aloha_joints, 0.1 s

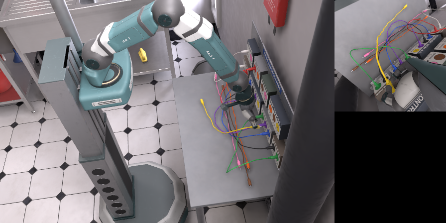R joints 17 51 98 12 -113, 606 -206 265, 31 -67 -67, 13 73 -67, 2, tips 18 34 106, 18 57 108, 7 45 63. Torso joints 900. Camera 326 -975 1359, -4 64 -76, 99 -9 -13
[0.298, 0.887, 1.705, 0.202, -1.979, 0.02, 0.018, 0.034, 0.106, 0.018, 0.057, 0.108, 0.007, 0.045, 0.063, 0.900]

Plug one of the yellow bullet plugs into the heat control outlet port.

[0.291, 0.971, 1.530, 0.334, -2.086, 0.00, 0.019, 0.042, 0.103, 0.020, 0.051, 0.104, 0.007, 0.045, 0.062, 0.900]
